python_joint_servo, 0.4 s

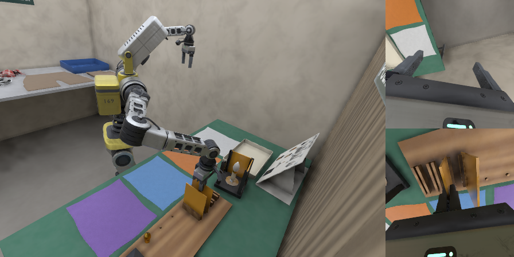R joints 71 107 -89 100 -88 72 56, 258 -564 958, 0 0 -100, -89 -46 0, 3. L joints 145 26 -125 72 -44 101 -145, 453 190 1312, 0 0 -100, 0 100 0, 110. Torso joints 480. Base. Camera -99 -1059 1596, 41 76 -50, 91 -41 13
right.servo_j([1.232, 1.861, -1.549, 1.753, -1.528, 1.256, 0.978])
right.gripper.move(0.003)
left.servo_j([2.532, 0.461, -2.182, 1.264, -0.763, 1.765, -2.526])
left.gripper.move(0.110)
torso.move(0.480)
base.move(0.000, 0.000, 0.000)

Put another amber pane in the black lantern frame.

right.servo_j([1.236, 1.869, -1.526, 1.761, -1.526, 1.281, 0.979])
right.gripper.move(0.000)
left.servo_j([2.532, 0.462, -2.182, 1.265, -0.763, 1.765, -2.526])
